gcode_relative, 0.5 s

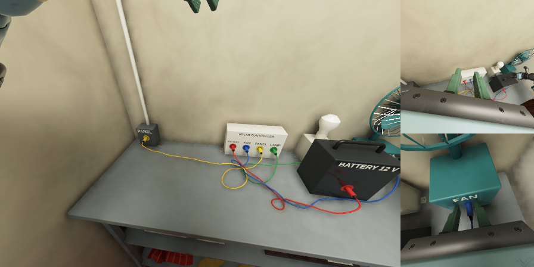R 666 -655 916, 65 2 -76, 0 -100 -2, 33. L 551 47 1364, 78 -38 -49, -43 -90 0, 28. Base. Camera 215 11 1294, 83 10 -54, 12 -99 0

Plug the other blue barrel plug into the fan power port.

T1 G91 G1 X-27.3 Y-0.1 Z33.0 A0.0 B-0.2 C0.0 S33.6
M100 (base) 0.3 -0.3 0.0
